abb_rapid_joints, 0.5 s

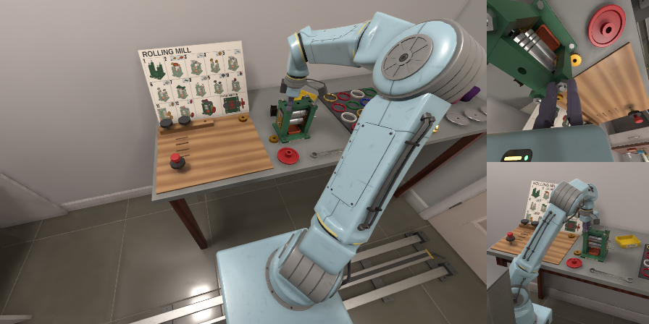R joints 53 29 54 94 -48 83 -82, 530 -138 160, 0 1 -100, -89 45 0, 16. Torso joints 375. Base. Camera 14 166 557, 61 -16 -78, -25 -97 0
MoveAbsJ [53.2,28.9,53.7,93.8,-48.0,82.8,-81.5], vmax, fine, tool0;
g_MoveTo 16.0;
Set_torso [375.4];
Set_base [0.0,0.0,0.0];

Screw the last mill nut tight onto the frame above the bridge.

MoveAbsJ [44.7,26.0,41.1,92.6,-40.8,81.0,-27.0], vmax, fine, tool0;
g_MoveTo 0.2;
Set_torso [374.6];
